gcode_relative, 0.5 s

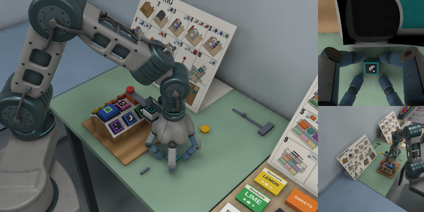R 438 -111 21, 0 0 -100, 69 -72 0, 52, tips 0 -35 158, 35 0 157, 0 36 157, -36 0 158. Base. Camera 16 -527 747, 49 55 -67, 74 -67 -1

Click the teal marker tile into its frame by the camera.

G91 G1 X1.4 Y0.1 Z-0.2 A0.0 B0.0 C0.0 S23.2
M100 (thumb) 0.0 12.8 0.4
M100 (index) -10.6 0.0 1.2
M100 (middle) 0.0 -10.2 0.9
M100 (ring) 10.6 0.0 0.1
